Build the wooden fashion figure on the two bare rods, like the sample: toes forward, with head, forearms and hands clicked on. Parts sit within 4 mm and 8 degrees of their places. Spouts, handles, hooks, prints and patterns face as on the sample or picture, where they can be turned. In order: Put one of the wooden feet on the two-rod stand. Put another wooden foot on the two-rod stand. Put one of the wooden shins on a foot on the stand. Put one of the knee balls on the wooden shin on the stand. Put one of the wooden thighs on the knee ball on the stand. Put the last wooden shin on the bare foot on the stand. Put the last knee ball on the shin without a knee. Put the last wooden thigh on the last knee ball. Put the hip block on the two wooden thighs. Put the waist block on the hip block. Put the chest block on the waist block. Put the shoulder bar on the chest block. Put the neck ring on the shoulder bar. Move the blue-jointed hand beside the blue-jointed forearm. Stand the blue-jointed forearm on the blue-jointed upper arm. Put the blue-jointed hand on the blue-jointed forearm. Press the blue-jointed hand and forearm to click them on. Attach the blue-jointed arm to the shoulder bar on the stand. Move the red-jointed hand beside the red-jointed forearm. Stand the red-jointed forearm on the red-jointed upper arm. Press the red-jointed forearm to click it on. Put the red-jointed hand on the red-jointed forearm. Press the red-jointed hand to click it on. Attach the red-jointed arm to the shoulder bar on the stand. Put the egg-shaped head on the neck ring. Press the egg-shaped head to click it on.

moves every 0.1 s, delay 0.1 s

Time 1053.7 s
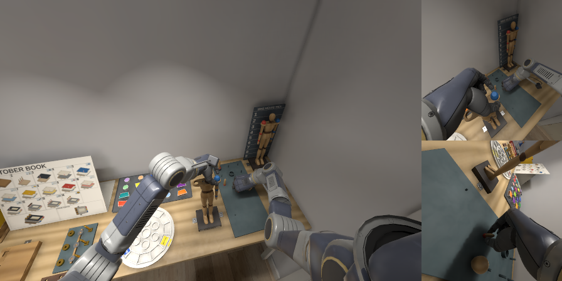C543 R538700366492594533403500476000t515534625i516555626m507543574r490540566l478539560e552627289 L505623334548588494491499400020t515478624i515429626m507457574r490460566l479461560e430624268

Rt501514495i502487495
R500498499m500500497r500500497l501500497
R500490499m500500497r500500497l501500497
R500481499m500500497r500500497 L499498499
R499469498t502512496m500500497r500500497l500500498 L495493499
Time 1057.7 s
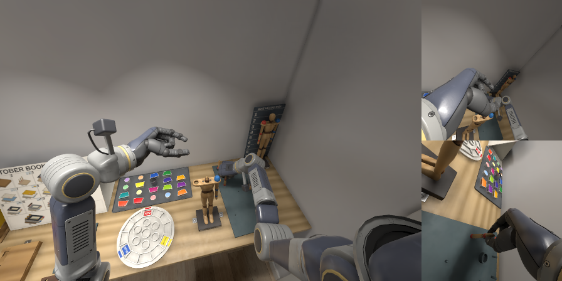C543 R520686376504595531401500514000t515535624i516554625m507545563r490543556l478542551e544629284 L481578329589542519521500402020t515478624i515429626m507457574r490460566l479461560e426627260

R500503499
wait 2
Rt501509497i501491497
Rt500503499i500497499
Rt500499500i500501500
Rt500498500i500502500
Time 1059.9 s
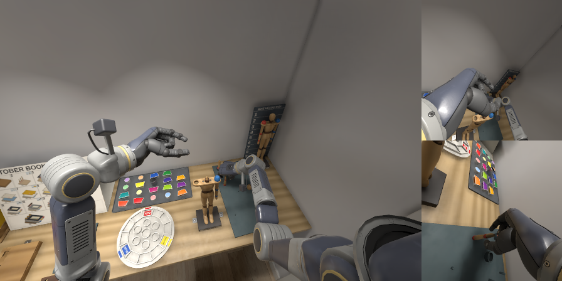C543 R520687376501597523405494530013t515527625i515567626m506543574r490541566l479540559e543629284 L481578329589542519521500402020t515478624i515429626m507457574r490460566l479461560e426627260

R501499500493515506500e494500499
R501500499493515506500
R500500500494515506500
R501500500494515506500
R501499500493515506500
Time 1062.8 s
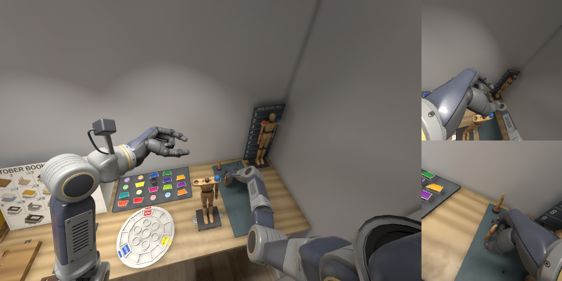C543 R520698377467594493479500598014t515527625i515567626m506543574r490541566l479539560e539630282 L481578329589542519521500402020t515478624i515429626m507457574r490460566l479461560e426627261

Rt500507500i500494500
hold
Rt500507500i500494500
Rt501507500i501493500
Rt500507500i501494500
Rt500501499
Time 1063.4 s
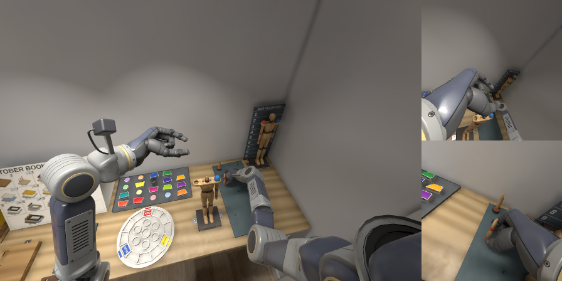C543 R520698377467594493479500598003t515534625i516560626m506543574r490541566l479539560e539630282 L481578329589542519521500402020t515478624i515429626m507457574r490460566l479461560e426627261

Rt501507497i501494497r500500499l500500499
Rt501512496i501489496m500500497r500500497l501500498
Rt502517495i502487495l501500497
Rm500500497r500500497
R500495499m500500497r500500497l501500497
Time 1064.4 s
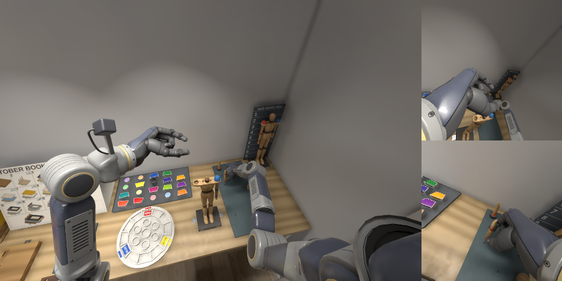C543 R521687378467594493480500598001t515535625i516558626m506544568r490540560l479539554e538631280 L481578329589542519521500402020t515478624i515429626m507457574r490460566l479461560e426627261

R492464529500507500500
R491469536500509500500m500500497
R490477539500508500500r499501498l500501499
R490486539500507500500
R492495533500505500500m500501498r499501499
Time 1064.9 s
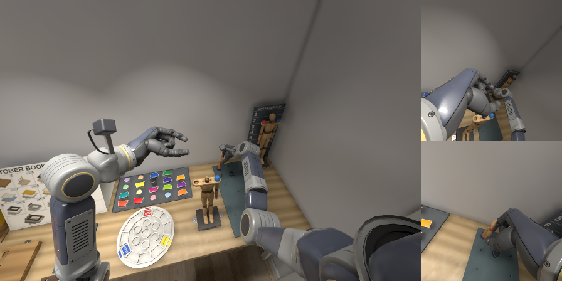C543 R516671396466594497493501600001t515535625i516558626m506544564r490541557l479540552e535624292 L481578329589542519521500402020t515478624i515429626m507457574r490460566l479461560e426627260

R495501522r500502499l500501499
R498502511
R499500504
hold
hold
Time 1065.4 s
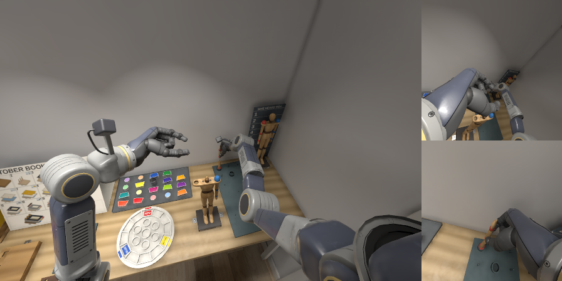C543 R514671405466594498496501600001t515535625i516558626m506545562r490543556l478542551e534615302 L481578329589542519521500402020t515478624i515429626m507457574r490460566l479461560e426627260

hold
R500500498
hold
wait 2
R501506498504500502500
R502512497507500504500
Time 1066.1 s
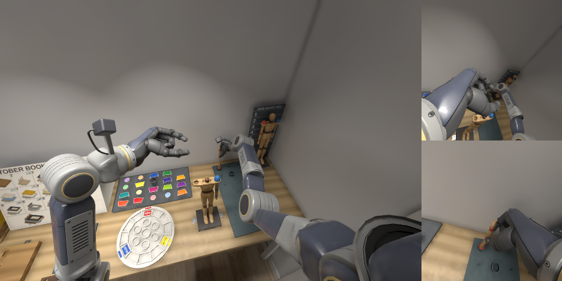C543 R514671405466594498496501600001t515535625i516558626m506545562r490543556l478542551e534615302 L481578329589542519521500402020t515478624i515429626m507457574r490460566l479461560e426627260

R502512496505500503500
R501507498
R500506499
R500504499
R500504499
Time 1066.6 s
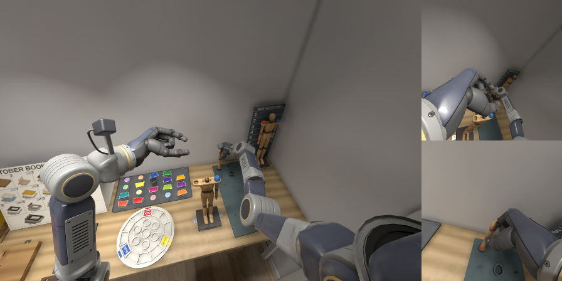C543 R514677405462593504496494600001t515535625i516558626m506545562r490543556l478542551e535618300 L481578329589542519521500402020t515478624i515429626m507457574r490460566l479461560e426627260

R501504499501501500500
R501504498
R500504498
R500502499
hold
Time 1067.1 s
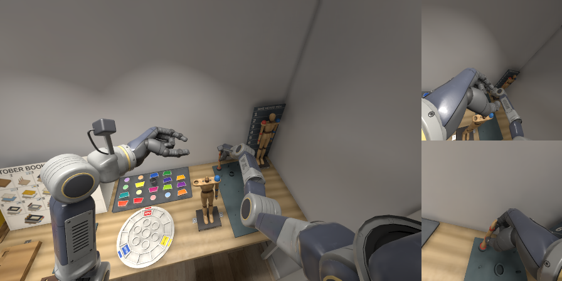C543 R514679405462592505497493600001t515535625i516558626m506545562r490543556l478542551e535618300 L481578329589542519521500402020t515478624i515429626m507457574r490460566l479461560e426627260

hold
R500500498
hold
Re497502502 Le496500505
Re497506501 L500499499e494501510
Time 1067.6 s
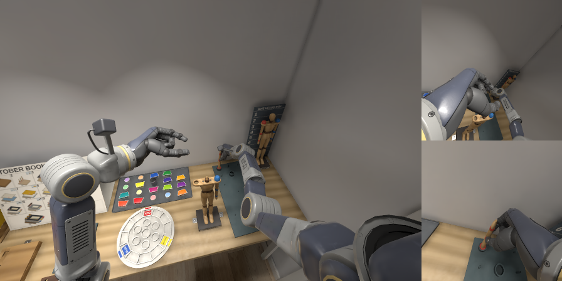C543 R514679405462592505497493600001t515535625i516558626m506545562r490543556l478542551e535618300 L481578329589542519521500402020t515478624i515429626m507457574r490460566l479461560e426627261

R499499499e498510500 Le494502513
Re498512500 Le494503514
Re498515499 L501498499e494503517
R500499498e498517500 Le494503519
Re498518500 Le493503519
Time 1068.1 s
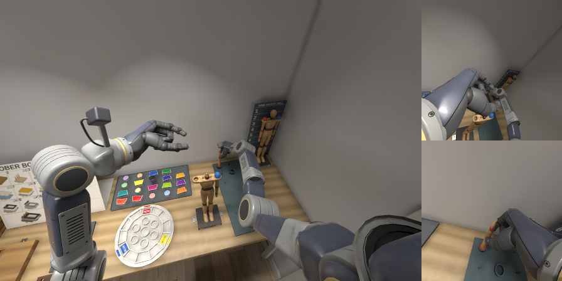C543 R514673405462593505497493600001t515535625i516558626m506545562r490543556l478542551e534618299 L481572329589542519521500402020t515478624i515429626m507457574r490460566l479461560e423622267

Re498518501 Le493503519
Re498518502 Le494502519
Rt503514495e498518502 Le495502519
Re498518503 Le496502518
Re498517503 Le496501517
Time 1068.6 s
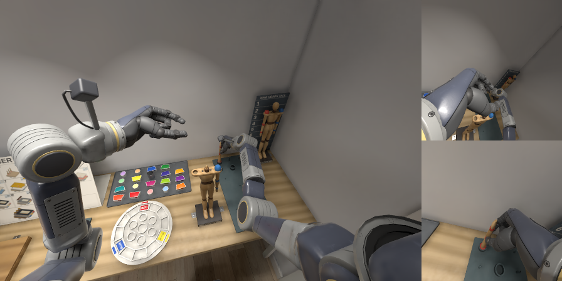C543 R514663405462593505497493600001t515535625i516558626m506545562r490543556l478542551e533619298 L481561329589542519521500402020t515478624i515429626m507457574r490460566l479461560e420613277

Re498516504 L500500499e496501516
Re498516504 Le497501515
Re499516505 Le497501514
Re499514505 Le498500513
R500500499e499511504 Le499500510
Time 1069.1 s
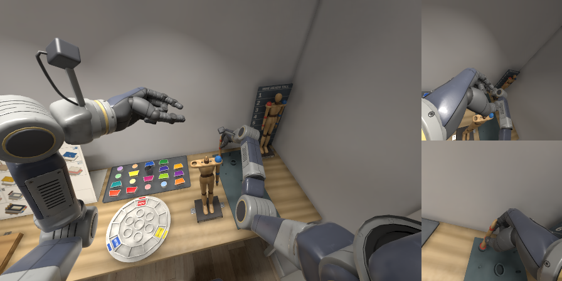C543 R514652405462593505497493600001t516535624i516558626m506545562r490543556l478542551e532618299 L481550329589542519521500402020t515478624i515429626m507457574r490460566l479461560e418603285

Re499508504 Le499500507
Re499506504 L501500498e499501505
Le500501503
L500501499
hold
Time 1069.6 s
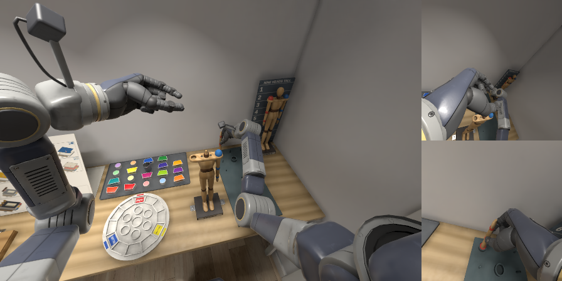C543 R514646405462592505497493600001t516535624i516558626m506545562r490543556l478542551e531616300 L481544329589542519521500402020t515478624i515429626m507457574r490460566l479461560e417596289

L500500499
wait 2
Rt500508498i501492498
Rt500501500i500499500
Rt500499500i500501500
Rt500498500i500503500
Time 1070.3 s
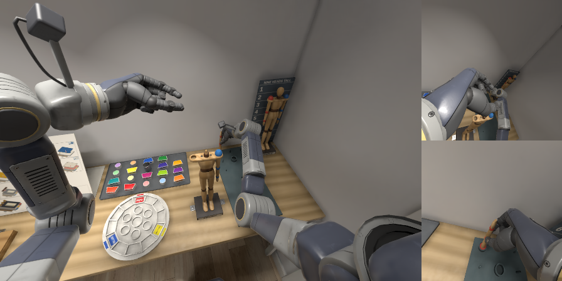C543 R514646405462592505497493600002t516535625i516559626m506545562r490543556l478542551e531616300 L481544329589542519521500402020t515478624i515429626m507457574r490460566l479461560e417597289

Rt500496499i499504499
Rt500493499i499507499m500500502r500499502l500499501
Rt500493500m500499505r500498504l500499503
Rm500497506r500496505l500498506
Rm500499507r500498506
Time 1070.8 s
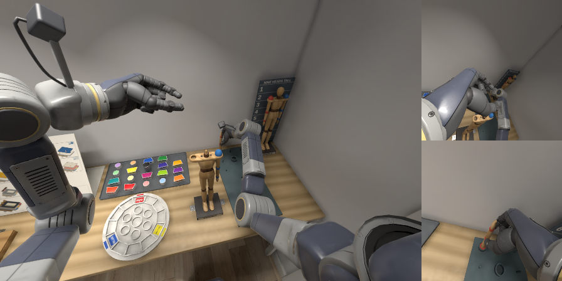C543 R514646405462593505497493600012t516528624i515566625m506545564r490542557l478541552e531617300 L481544329589542519521500402020t515478624i515429626m507457574r490460566l479461560e417597289

Rr500500504l500499502
R500496499m500501504r500501503l501500502
R500488499r500500502
R500478499m500500502r500500502
R500467498m500500502r500500502l500500502
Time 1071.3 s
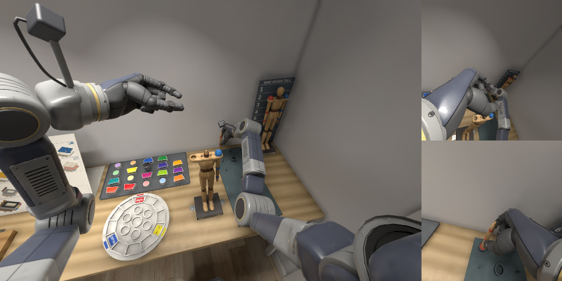C543 R514644405462593505497493600015t515526625i515568625m506543572r490541564l479539557e531616300 L481544329589542519521500402020t515478624i515429626m507457574r490460566l479461560e417597289

R500460498500499500500
R499458497501497500500
R498466494503493500500
R497481491505488500500
R496493489507485501500
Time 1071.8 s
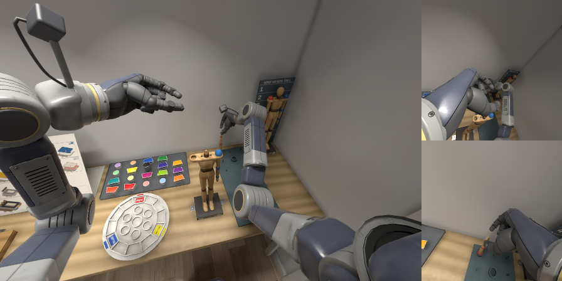C543 R513625404462592505492491599015t515526625i515568625m507543574r490541566l478539559e530612305 L481544329589542519521500402020t515478624i515429626m507457574r490460566l479461560e417597289

R495498488507485501500
R495498487507485500500
R495498487508484500500
R495499488508484500500
R495499488507484500500
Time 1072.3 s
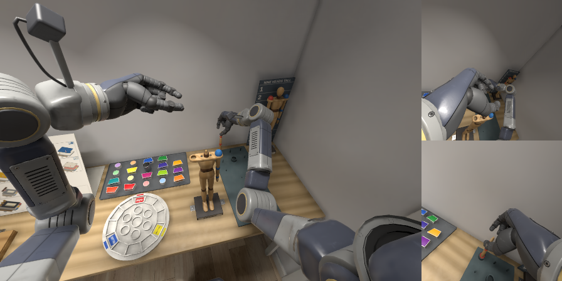C543 R511622398460592507464478591015t515526625i515568625m507543574r490541566l478539559e532615302 L481544329589542519521500402020t515478624i515429626m507457574r490460566l479461560e417597289

R495498488507484501500
R495498487507484501500
R495498487507485500500
R495499488507485500500
R495499488507484500500
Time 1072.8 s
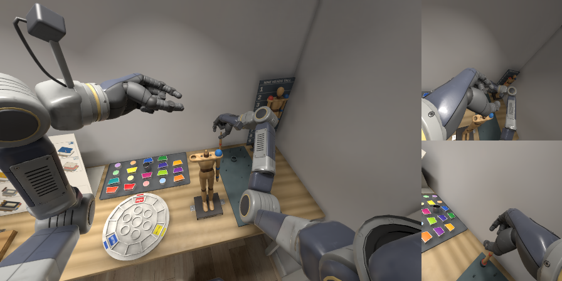C543 R508622391458590507439466572015t515526625i515568625m507543574r490541566l478539559e535616302 L481544329589542519521500402020t515478624i515429626m507457574r490460566l479461560e417597289

R495498488507484500500
R495498488507484500500
R495498488507484500500
R495498488507485500500
R495498488507485500500
